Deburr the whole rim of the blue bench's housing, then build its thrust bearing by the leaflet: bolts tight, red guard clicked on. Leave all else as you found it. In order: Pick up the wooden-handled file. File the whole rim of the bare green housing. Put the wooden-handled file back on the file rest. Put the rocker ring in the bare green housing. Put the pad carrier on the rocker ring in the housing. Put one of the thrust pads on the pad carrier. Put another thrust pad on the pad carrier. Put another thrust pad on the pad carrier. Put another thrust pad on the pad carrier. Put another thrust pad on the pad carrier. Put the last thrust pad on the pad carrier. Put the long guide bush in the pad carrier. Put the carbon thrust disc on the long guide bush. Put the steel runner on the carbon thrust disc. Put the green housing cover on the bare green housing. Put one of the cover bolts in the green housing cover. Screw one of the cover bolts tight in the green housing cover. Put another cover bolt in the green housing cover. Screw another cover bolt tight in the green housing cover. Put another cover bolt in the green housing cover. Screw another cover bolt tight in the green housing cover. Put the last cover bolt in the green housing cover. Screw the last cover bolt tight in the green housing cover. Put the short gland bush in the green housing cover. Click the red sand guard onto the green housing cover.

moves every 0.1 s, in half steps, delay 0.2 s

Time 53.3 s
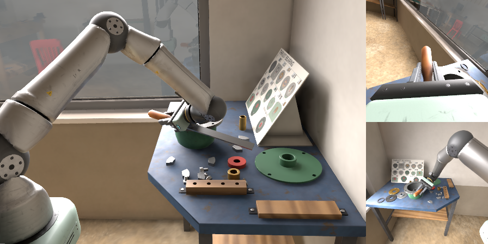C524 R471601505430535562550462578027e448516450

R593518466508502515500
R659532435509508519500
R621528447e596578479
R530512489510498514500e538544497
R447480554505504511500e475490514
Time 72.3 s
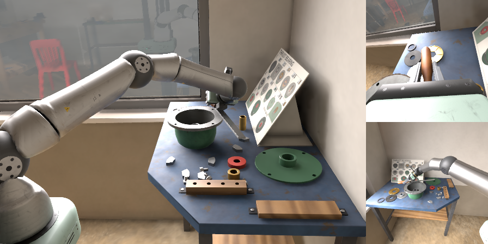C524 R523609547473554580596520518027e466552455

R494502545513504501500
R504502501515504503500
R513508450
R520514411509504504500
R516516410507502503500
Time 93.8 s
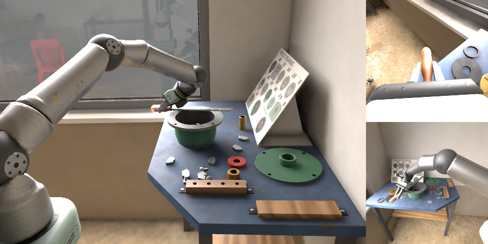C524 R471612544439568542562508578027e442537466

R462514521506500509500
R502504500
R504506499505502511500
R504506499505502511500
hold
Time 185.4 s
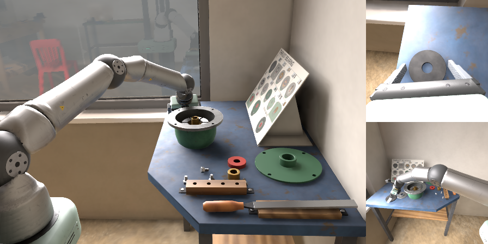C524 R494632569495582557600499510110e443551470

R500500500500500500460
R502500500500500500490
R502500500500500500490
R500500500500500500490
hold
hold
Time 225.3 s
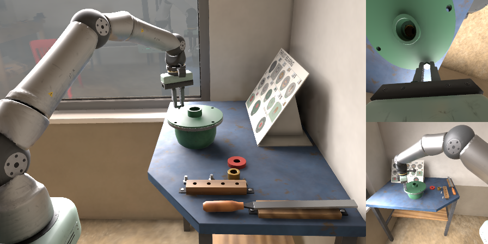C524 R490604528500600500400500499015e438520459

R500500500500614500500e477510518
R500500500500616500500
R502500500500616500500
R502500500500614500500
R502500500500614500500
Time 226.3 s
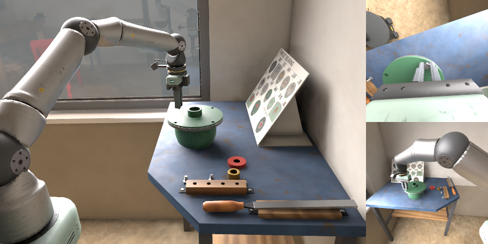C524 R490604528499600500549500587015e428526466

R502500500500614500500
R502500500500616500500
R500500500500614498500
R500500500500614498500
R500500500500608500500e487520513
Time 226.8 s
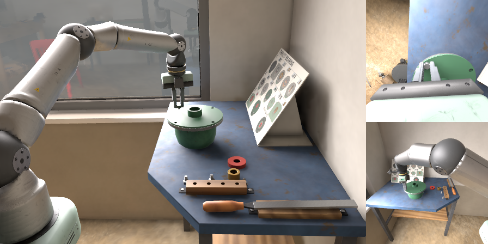C524 R490604528499600500600501495015e424530469

R500500500500566500500
R500500500500522500500
hold
hold
R500500500500450500511
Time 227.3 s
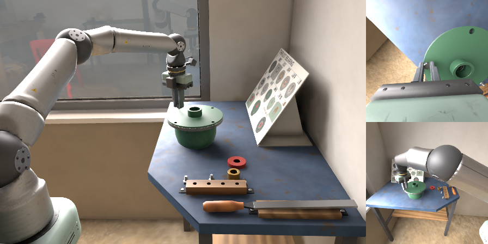C524 R490604528500600500578501437015e422533471

R500500500500402500500
R500500500500388500500
R500500500500388500500
R500500500500386500500
R502500500500386500500e510488489
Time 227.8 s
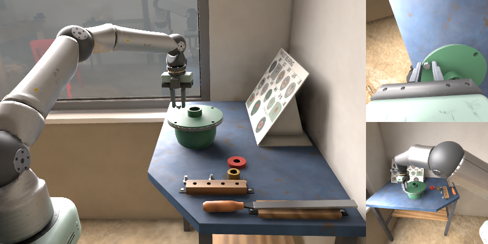C524 R490604528500600500600500501026e425529469

R500500500500386500500
R500500500500388500500
R500500500500388500500
R500500500500386500500
R500500500500386500500
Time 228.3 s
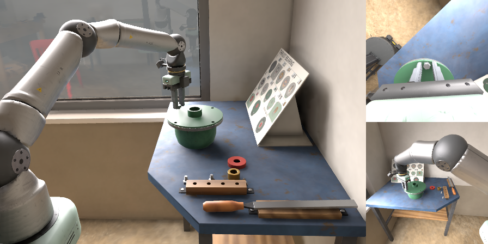C524 R491604528500600500545500589026e429525465

R500500500500388500500
R500498500500388500500
R500500500500386500500e514492490
R500500500500386500500
R500500500500388500500
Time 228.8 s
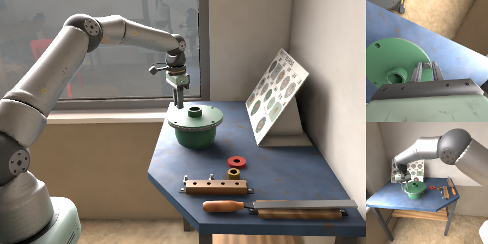C524 R491604528500600500441500581026e434522462

R500500500500388500500
R500500500500386500500
R500500500500386500500
R500500500500388500500
R500500500500388500500
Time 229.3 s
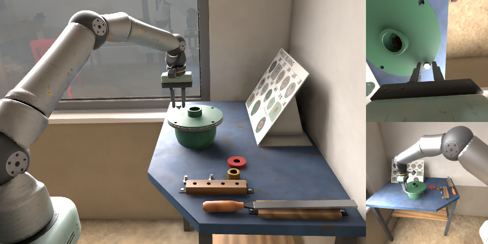C524 R491604528500600500401500485026e439520458

R500500500500386500500
R500500500500386500500
R500498500500396500500e512498491
R500498500500436500500
R498500500500478500500
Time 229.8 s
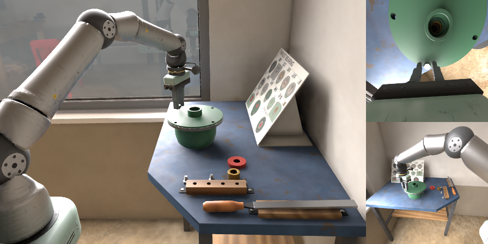C524 R491604528500600500467500406026e445520455

hold
hold
R500500500500550500474
R502500500500598500500
R500502500500612500500
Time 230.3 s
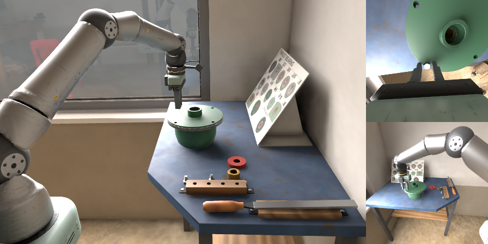C524 R491604528500600500470500405017e444520455

R500502500500614500500
R500502500500614500500
R500502500500614500500
R500502500500614500500
R500502502500612498500
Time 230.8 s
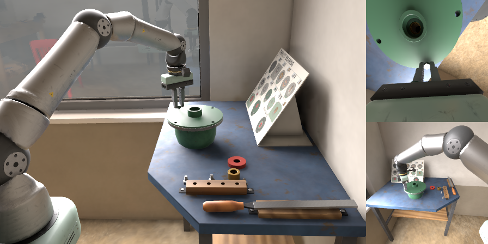C524 R490604528500600500404500472015e439520458

R500502502500612500500
R500502502500614500500e475512516
R502502500500614500500
R502502500500612500500
R502502500500612500500
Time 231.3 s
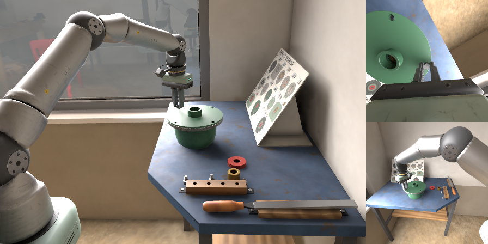C524 R490604528500600500431500572015e433523462

R502502500500614498500
R502502500500614500500
R502502500500614500500
R502502500500614500500
R502502500500614500500
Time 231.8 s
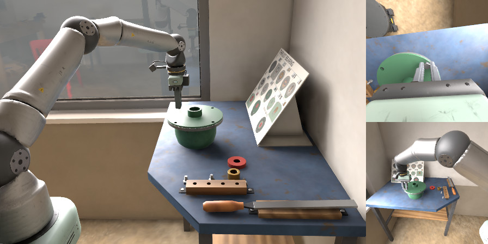C524 R490604528500600500532500595015e428525466

R502502500498612500500e483522516
R502502500498614500500
R502502500498614499500
R502502500500614498500
R500502500500612500500
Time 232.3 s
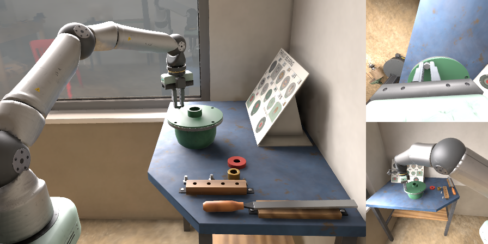C524 R490604528499600500599501515015e424530469

R500502500500606500500
R500502500500566498500
R500502500498514500511
R500502500500454500500e504498499
R500500500500408500500
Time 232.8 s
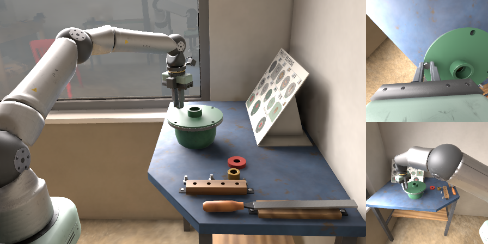C524 R490604528500600500578500438015e422532471

R500498500500390500500
R502500500500386500500
R500500500500386500500
R500500500500388500500e508490492
R500500500500386500500
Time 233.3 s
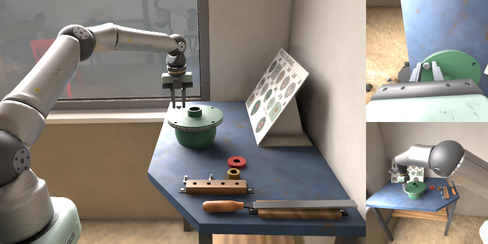C524 R491605528500600500597500523026e426529468

R500498500500386500500
R500498500500386500500
R500500500500388500500
R500500500500388500500
R500500500500386500500
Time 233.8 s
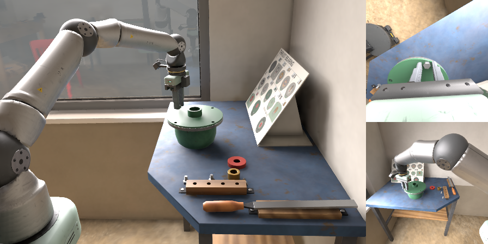C524 R490605528500600500525500597026e429525465

R500500500500386500500
R500500500500386500500
R500500500500388500500e516494490
R500500500500388500500
R498500500500386500500
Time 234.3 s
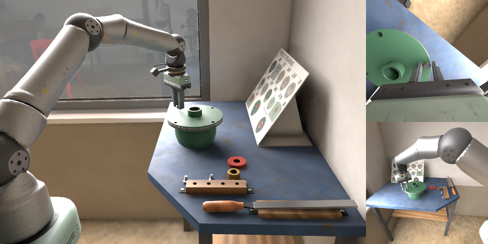C524 R491605528500600500425500567026e434522461

R501500498500386500500
R500500500498388500500
R500500500500388500500
R500500500500386500500
R500498500500386500500
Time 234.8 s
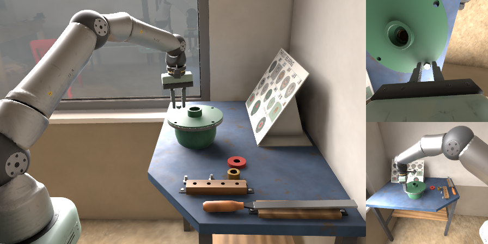C524 R491605528500600500406500465026e440520457

R500500502500386500500
R500500500500396500500
R500500500500436500500e505498497
R500500500500478500500
hold
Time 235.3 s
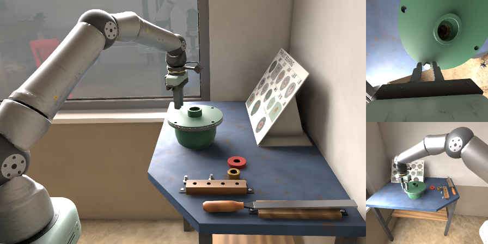C524 R491604528500600500480500402026e445520455

hold
hold
R500500500500548500474
R500500500500596500500
R498500500500612500500
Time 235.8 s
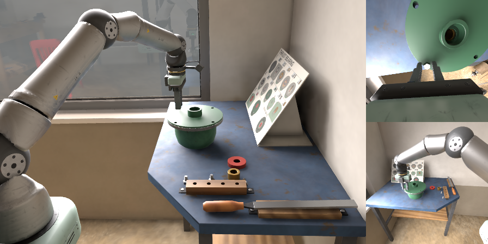C524 R491605528500600500470500405024e444520455

R498500500502614500500
R500500502500614500500
R500500502500614500500
R500502502500614500500
R500502502500614500500
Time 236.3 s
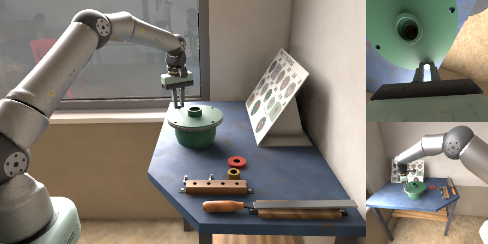C524 R490605528500600500402500482015e439520458

R500502502500612498500
R500502502500612498500e473512517
R502502501500614500500
R502502501500614500500
R502502501500614500500
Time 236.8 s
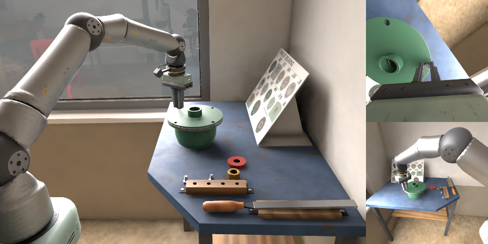C524 R490605528500600500439500579015e433523462

R502502501500614498500
R502502501500612498500
R502502500500612500500
R502502500500614500500
R502502500500614498500e479518517
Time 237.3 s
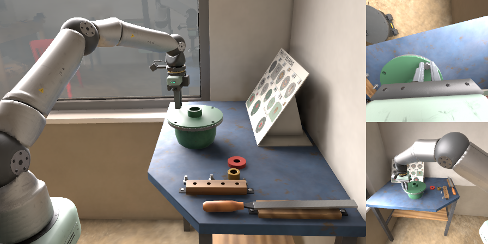C524 R490605528500600500542500591015e429526466

R502502500500614498500
R502502500500614500500
R501502498500614500500
R501502498500614500500
R501502498498612500500
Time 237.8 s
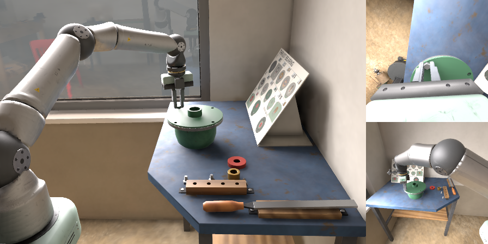C524 R490605529500600500600500504015e424530469

R500500498498604500500
R500500498498566500500e488516509
R500500498500514500511
R500500498500454500500
R500500500498408500500
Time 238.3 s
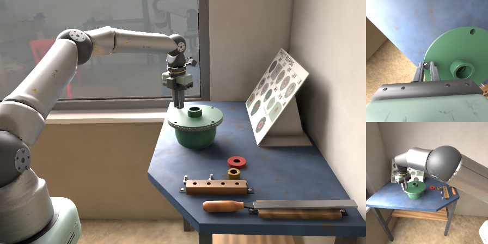C524 R491605528500600500579501439027e422533471

R500500500498390499500
R500500500500386500500
R500500500500386500500
R502500500500386500500
R500500500500386500500
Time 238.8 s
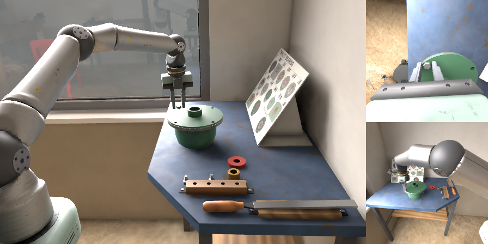C524 R491605528500600499594500533026e425529468

R500500500500388500500e512488491
R500500500500388500500
R498500500500386500500
R500500498500386500500
R500500500500388500500
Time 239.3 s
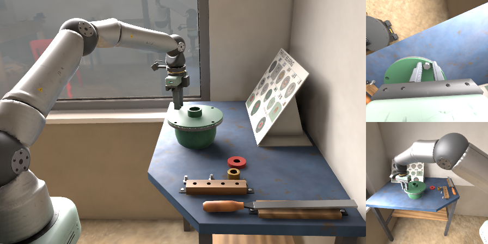C524 R491605528501600500514500599026e429525465

R502498500498388500500
R500500500498386500500e516496490
R500502500500386500500
R500500500500388500500
R500498500500388500500
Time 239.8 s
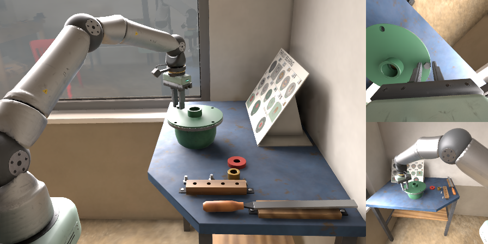C524 R490605528500600500418500558026e434522461

R500500500500386500500
R500500500500386500500
R500500500500388500500
R500500500500388500500
R500500500500388500500e517498492
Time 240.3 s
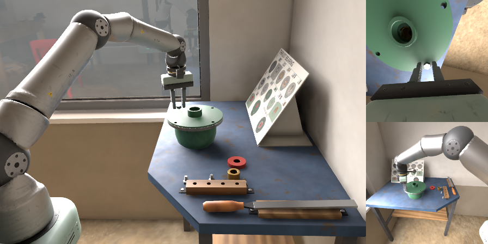C524 R491605528500600500411500455026e440520457

R500500500500386500500
R498500500500394500500
R502500500500436500500
R500500500500478500500
hold
